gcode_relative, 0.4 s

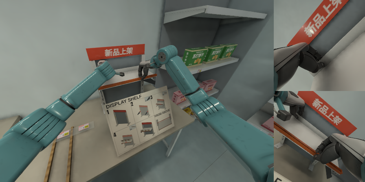R 675 -155 328, 18 18 -97, 94 25 22, 5, tips 16 34 124, 21 53 125, 8 54 125. L 767 78 339, 58 19 -79, -77 -17 -61, 0, tips 16 -38 122, 22 -52 125, 5 -52 124. Base. Head -12 35. Camera 167 -18 589, 80 -17 -57, -21 -98 0

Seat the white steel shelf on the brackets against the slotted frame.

T1 G91 G1 X3.0 Y1.0 Z-7.5 A0.0 B0.0 C0.0 S0.0
T2 G91 G1 X2.2 Y1.5 Z-7.7
